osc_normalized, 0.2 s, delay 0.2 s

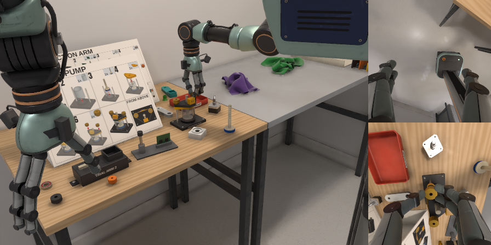R 537 -446 115, 0 0 -100, -89 46 0, 17, tips 0 -17 145, 12 17 146, -12 18 146. L 376 356 265, 0 0 -100, 0 -100 0, 126, tips 0 75 145, 12 -74 147, -12 -74 147. Base. Camera 4 639 586, 42 -79 -45, -89 -45 -5

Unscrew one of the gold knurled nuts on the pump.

[-0.001, -0.003, 0.007, -0.001, 0.002, -0.453, 0.63, 0.000, -0.018, 0.004, 0.000, 0.013, 0.000, 0.000, 0.020, 0.005, 0.000, 0.000, 0.000, 0.000, 0.000, 0.000, -1.00, 0.000, 0.000, 0.000, 0.000, 0.000, 0.000, 0.000, 0.000, 0.000, 0.000, 0.000, 0.000]
